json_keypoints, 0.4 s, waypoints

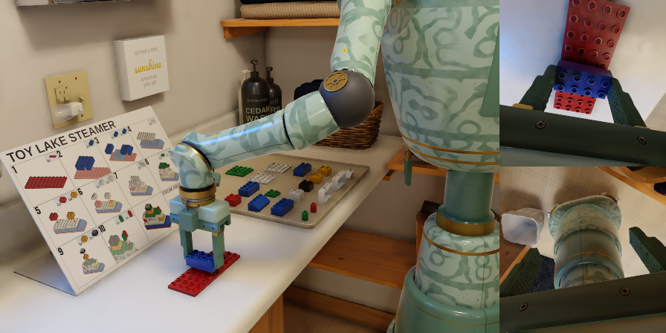R 251 -35 15, 0 0 -100, 0 -100 0, 110. L -93 600 38, 0 0 -100, -61 -79 0, 62. Base. Camera -943 589 522, 94 -10 -34, -12 -99 -5
{"right": {"points": [250.7, -35.0, 134.6, 250.7, 29.9, 14.6, 250.7, -100.1, 14.7]}, "left": {"points": [-93.1, 599.7, 157.8, -118.2, 567.3, 37.8, -68.2, 632.8, 37.9]}, "base": [0.0, 0.0, 0.000]}

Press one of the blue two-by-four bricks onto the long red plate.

{"right": {"points": [251.0, -35.3, 134.5, 251.0, 29.7, 14.5, 251.0, -100.3, 14.5]}, "left": {"points": [-89.7, 596.5, 150.4, -111.7, 568.1, 30.4, -67.8, 625.7, 30.5]}, "base": [0.1, -0.1, 0.000]}
